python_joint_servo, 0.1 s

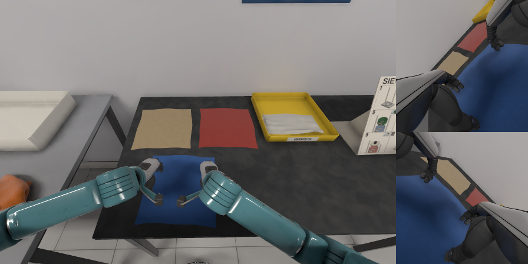R joints 25 12 -57 116 -10 -94 55, 400 -28 813, 1 0 -100, 100 3 1, 76, tips 15 1 124, 21 92 126, 4 92 125. L joints 36 43 -64 126 11 -79 64, 409 145 813, 1 0 -100, -99 13 -1, 76, tips 15 -1 124, 21 -92 126, 4 -92 126. Torso joints 300. Base. Head 0 48. Camera 150 0 1353, 67 0 -74, 0 -100 0
right.servo_j([0.439, 0.218, -0.998, 2.032, -0.173, -1.647, 0.965])
right.gripper.move(0.076)
right.move_thumb(0.015, 0.001, 0.124)
right.move_index(0.021, 0.092, 0.126)
right.move_middle(0.004, 0.092, 0.125)
left.servo_j([0.632, 0.757, -1.120, 2.208, 0.190, -1.381, 1.115])
left.gripper.move(0.076)
left.move_thumb(0.015, -0.001, 0.124)
left.move_index(0.021, -0.092, 0.126)
left.move_middle(0.004, -0.092, 0.126)
torso.move(0.300)
base.move(0.000, 0.000, 0.000)
head.move(0.001, 0.839)

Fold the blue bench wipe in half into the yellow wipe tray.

right.servo_j([0.434, 0.220, -0.999, 2.015, -0.176, -1.626, 0.970])
right.move_index(0.021, 0.093, 0.126)
right.move_middle(0.004, 0.092, 0.126)
left.servo_j([0.625, 0.750, -1.124, 2.189, 0.178, -1.365, 1.115])
left.move_index(0.021, -0.093, 0.126)
